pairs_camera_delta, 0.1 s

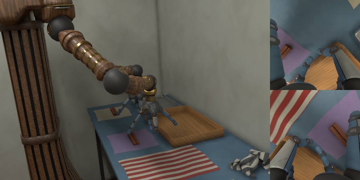R 101 228 1582, 8 96 26, -25 -24 94, 14, tips 0 -20 176, 140 0 163, 0 14 174, -141 0 162. L 31 149 1834, 8 96 27, -25 -24 94, 28, tips 0 24 178, 145 0 158, 0 -24 179, -146 0 158. Base. Camera 725, -8 -96 -26

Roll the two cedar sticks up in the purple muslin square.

R: position x=+6 y=+1 z=-1 rotation rx=+0.0 ry=+0.1 rz=-0.1 grip=+1 thumb thumb_x=+0 thumb_y=-1 thumb_z=+1 index index_x=+0 index_y=+0 index_z=+0 middle middle_x=+0 middle_y=+4 middle_z=+2 ring ring_x=+1 ring_y=+0 ring_z=+1 | L: position x=+4 y=+4 z=-11 rotation rx=-0.1 ry=+0.1 rz=-0.1 grip=+1 thumb thumb_x=+0 thumb_y=+0 thumb_z=+0 index index_x=+0 index_y=+0 index_z=+0 middle middle_x=+0 middle_y=-1 middle_z=+0 ring ring_x=+0 ring_y=+0 ring_z=+0
